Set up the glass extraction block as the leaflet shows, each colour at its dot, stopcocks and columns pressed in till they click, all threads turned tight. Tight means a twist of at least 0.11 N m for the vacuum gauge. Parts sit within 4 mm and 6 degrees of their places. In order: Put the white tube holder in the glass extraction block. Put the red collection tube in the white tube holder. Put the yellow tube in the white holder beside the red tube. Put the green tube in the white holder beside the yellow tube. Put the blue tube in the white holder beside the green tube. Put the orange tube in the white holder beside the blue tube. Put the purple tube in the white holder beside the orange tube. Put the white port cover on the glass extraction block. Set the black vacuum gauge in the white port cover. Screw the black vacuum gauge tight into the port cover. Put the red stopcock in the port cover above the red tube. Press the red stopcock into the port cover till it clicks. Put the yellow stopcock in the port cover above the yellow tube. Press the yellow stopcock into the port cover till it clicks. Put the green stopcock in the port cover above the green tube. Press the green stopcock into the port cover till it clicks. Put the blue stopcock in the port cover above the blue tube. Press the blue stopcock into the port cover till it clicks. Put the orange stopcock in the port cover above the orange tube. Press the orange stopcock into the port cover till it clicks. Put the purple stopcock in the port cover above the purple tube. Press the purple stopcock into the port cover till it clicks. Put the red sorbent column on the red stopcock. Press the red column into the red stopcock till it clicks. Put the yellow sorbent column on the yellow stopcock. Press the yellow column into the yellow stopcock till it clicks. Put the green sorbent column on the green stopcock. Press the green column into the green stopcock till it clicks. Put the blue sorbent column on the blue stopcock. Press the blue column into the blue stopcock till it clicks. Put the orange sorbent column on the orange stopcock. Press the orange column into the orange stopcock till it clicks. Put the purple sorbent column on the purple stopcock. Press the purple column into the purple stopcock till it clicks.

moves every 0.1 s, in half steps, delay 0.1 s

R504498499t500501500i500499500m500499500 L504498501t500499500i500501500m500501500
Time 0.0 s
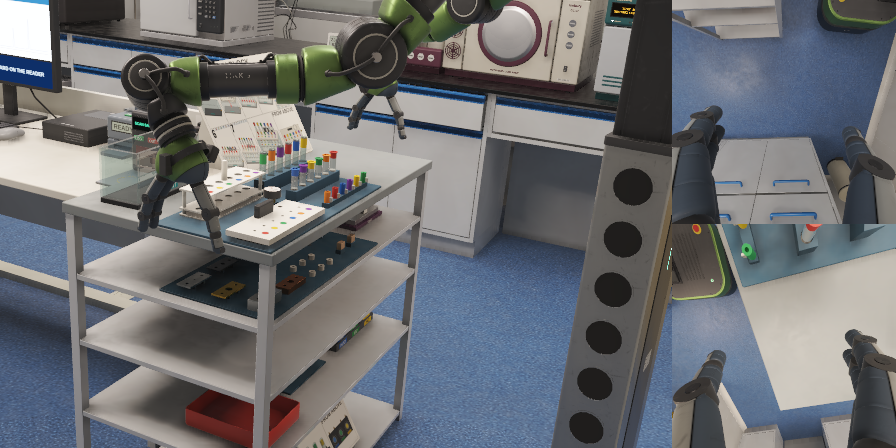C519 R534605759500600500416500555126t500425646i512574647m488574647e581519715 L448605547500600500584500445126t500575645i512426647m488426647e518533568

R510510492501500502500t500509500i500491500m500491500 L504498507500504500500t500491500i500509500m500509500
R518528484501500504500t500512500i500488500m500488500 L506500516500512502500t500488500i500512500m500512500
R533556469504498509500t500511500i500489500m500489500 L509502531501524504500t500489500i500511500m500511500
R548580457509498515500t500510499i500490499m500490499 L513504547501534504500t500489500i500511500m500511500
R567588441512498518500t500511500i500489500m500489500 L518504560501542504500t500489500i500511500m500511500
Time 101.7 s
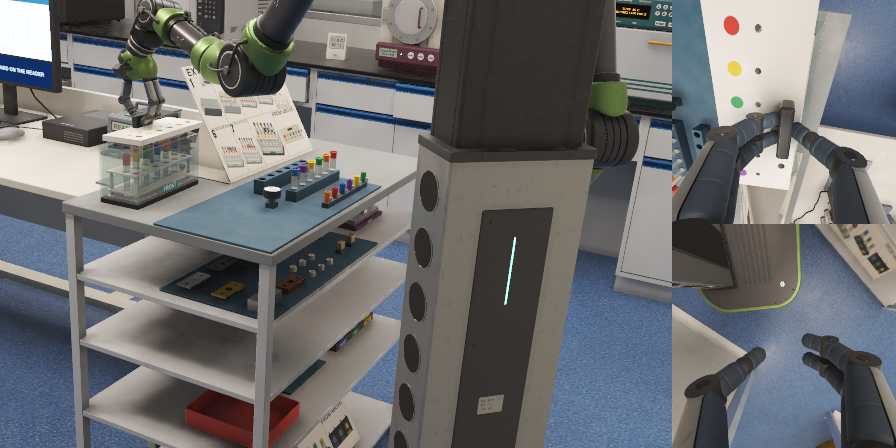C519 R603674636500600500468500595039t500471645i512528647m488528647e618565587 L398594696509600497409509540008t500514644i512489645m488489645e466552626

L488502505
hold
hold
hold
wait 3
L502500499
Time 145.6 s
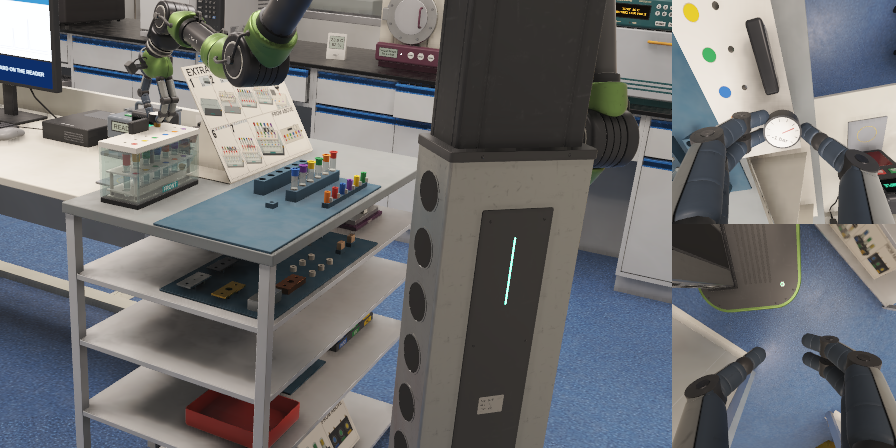C519 R603674636500600500468500595039t500471645i512528647m488528647e618565587 L402595713500600500426500567032t500525645i512476646m488475647e467548633

hold
L502496499500496500500t500494499i500505499m500506499
L502496499500494500500t500498500i500502500m500502500
L502496499500490500500t500501500i500499500m500499500
L502498499500484500500t500502500i500498500m500498500
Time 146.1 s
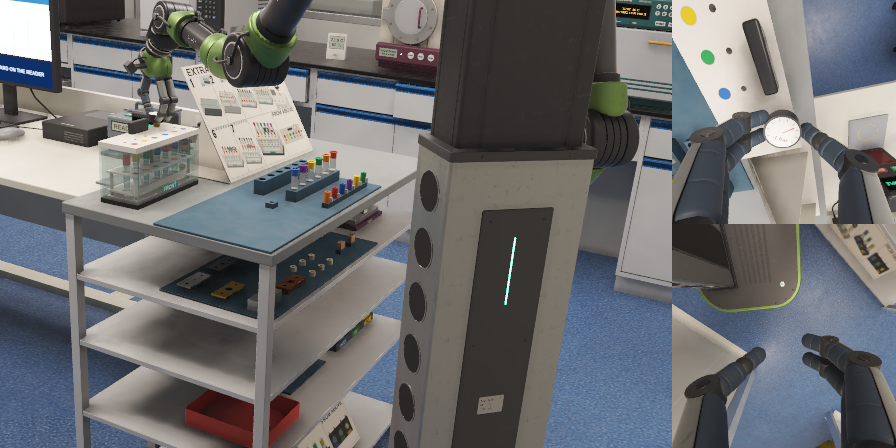C519 R603674636500600500468500595039t500471645i512528647m488528647e618565587 L402595713500600500427500568033t500525645i512476647m488475647e466548632

L503498497500454500500t500503500i500496500m500497500
L503498497500422500500t500503500m500497500
L503498497500398500500
L500498498500388502500
L500498498500386502500t500501500i500499500
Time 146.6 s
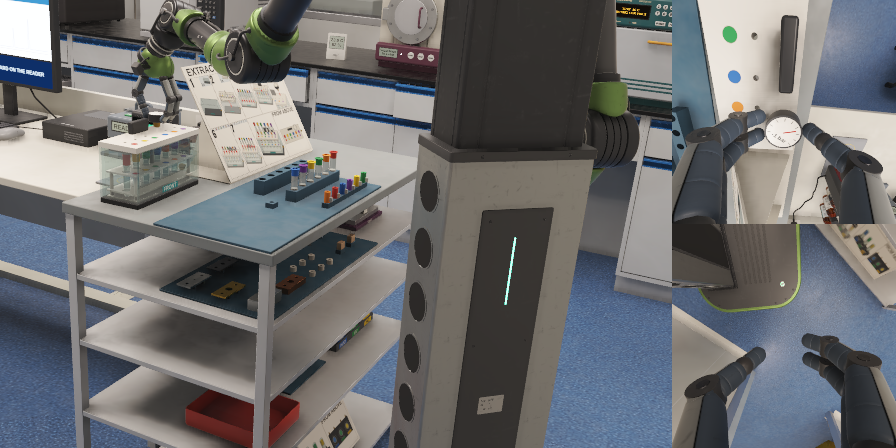C519 R603674636500600500468500595039t500471645i512528647m488528647e618565587 L402595713501600500407501536041t500529645i512472647m488471647e467546636

L500498498500384502500
L501498496500386502500
L501496496500392502500m500500499
L501496496498424501500
L503494497498458500500
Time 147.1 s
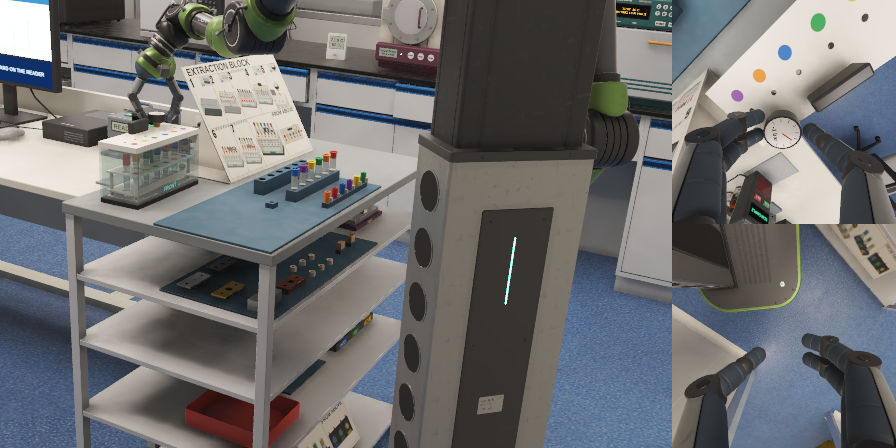C519 R603674636500600500468500595039t500471645i512528647m488528647e618565587 L402596713500600501411500455042t500530645i512471647m488471647e464534647

L503496497
hold
hold
L502498499500504500500t500496500i500504500m500504500
L502498499500506500500t500495500i500505500
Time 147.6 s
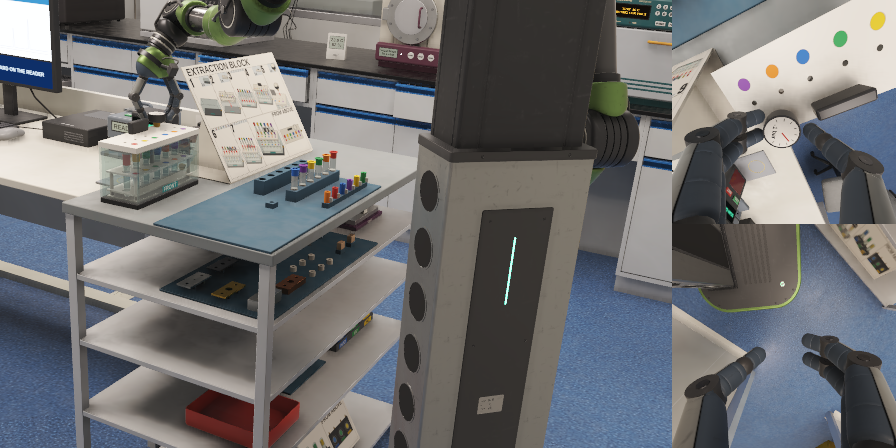C519 R603674636500600500468500595039t500471645i512528647m488528647e618565587 L402595713500600500421500439042t500530645i512471647m488471646e461527651

L502498499502510500500t500495500i500505500m500504500
L500498498502516500500t500495500i500505500m500504500
L500498498500546500500t500498499i500502499m500501500
L500500498500578500500t500495498i500504498m500503499
L502500499500604500500t500492497i500506498m500506498
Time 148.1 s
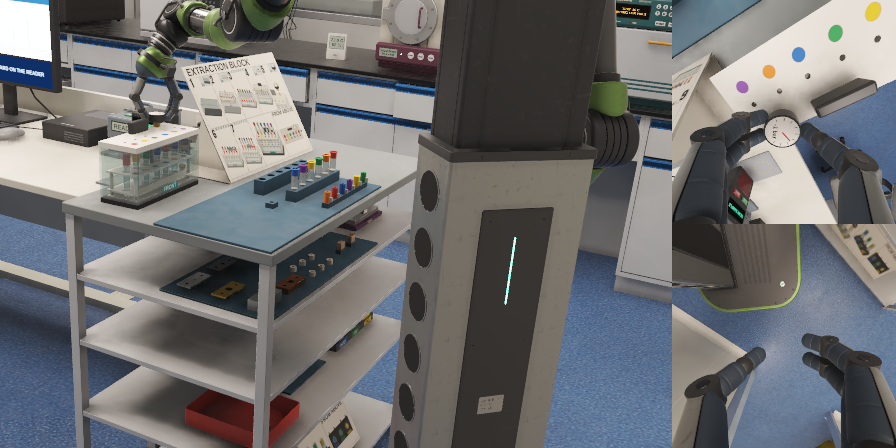C519 R603674636500600500468500595039t500471645i512528647m488528647e618565587 L402595713500600500414500448034t500526646i512475647m488474647e463531649

L502498499502612500500i500507499
L502498499501614502500t500492498
L502496499501614502500
L502498500500614502500i500506498
L500498500502608500500
